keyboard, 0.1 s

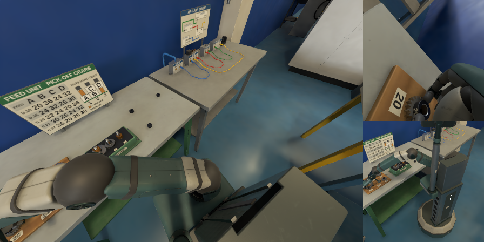R -628 599 -30, -15 96 24, -85 0 -53, 12, tips 18 28 106, 17 65 108, 6 45 63. Base. Camera 1462, 0 78 62, 100 0 0

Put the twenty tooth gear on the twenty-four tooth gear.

> r10 w1 x12
